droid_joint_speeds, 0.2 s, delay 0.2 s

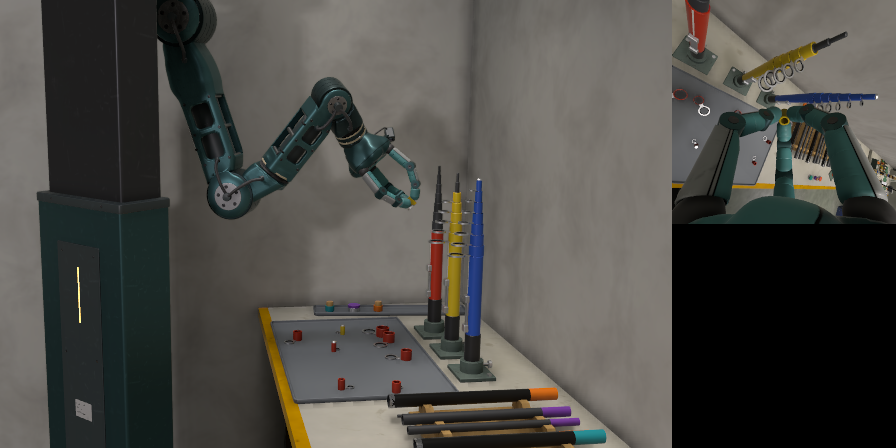R joints 62 11 131 35 -113 73, 322 -356 316, 27 -65 -71, -65 -67 36, 8, tips 0 -12 152, 11 6 152, -10 6 152. Torso joints 734. Base. Camera -1062 -1232 548, 79 59 -17, 61 -80 1

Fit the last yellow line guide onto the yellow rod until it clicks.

[-0.06, 0.92, -0.72, 0.09, 0.00, 1.76, 1.00, 0.000, 0.000, 0.000, 0.000, 0.000, 0.000, 0.000, 0.000, 0.000, 0.000, 0.000, 0.000, 0.00]
